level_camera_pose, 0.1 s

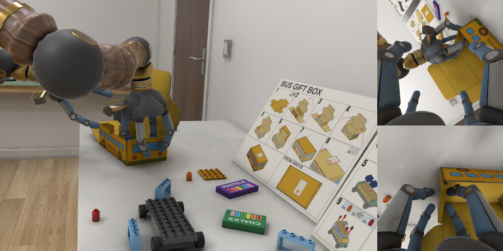R -98 319 1043, 14 98 16, 14 -18 97, 47, tips 0 -33 179, 34 0 179, 0 34 178, -33 0 179. L -239 162 1061, 97 24 5, -22 94 -25, 184, tips 0 102 179, 102 0 179, 0 -102 179, -102 0 179. Base. Camera 371, 1 23 97, 100 -6 0
R476580511514598516514482597047t500500500i500500500m500500500r500500500 L440541515597524505478594475184t500500500i500500500m500500500r500500500 B500500500

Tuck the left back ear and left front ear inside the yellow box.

R475577511514598513515485598033t500509496i487500495m500488495r513500495 L435541521594533496467594498165t500488500i488500500m500511500r511500500
